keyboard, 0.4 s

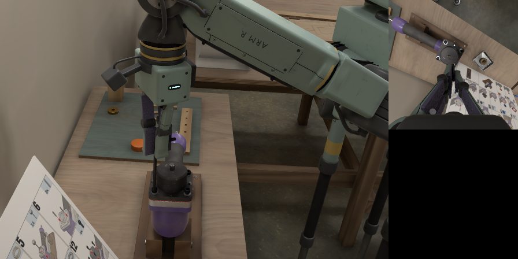R -28 405 609, -1 100 0, 45 0 -89, 4. Camera 666, 3 52 85, 100 -6 0

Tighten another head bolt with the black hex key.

> s4 e50 x4
